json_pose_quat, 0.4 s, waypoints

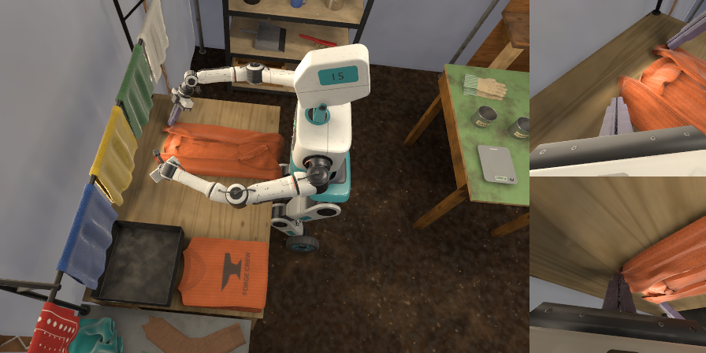R 741 -140 825, 41 45 -79, -65 75 9, 2. L 739 117 826, 41 -45 -79, -65 -75 9, 2. Base. Camera 264 866 2304, -1 -46 -89, -99 -9 6
{"right": {"position": [0.741, -0.140, 0.825], "rotation": [0.284, -0.316, 0.892, 0.153], "gripper": 0.002}, "left": {"position": [0.739, 0.117, 0.826], "rotation": [0.151, 0.892, -0.317, 0.285], "gripper": 0.002}, "base": [0.000, 0.000, 0.000]}

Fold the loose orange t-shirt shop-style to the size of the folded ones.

{"right": {"position": [0.746, -0.144, 0.833], "rotation": [0.291, -0.312, 0.891, 0.153], "gripper": 0.001}, "left": {"position": [0.744, 0.121, 0.833], "rotation": [0.155, 0.891, -0.311, 0.293], "gripper": 0.000}}
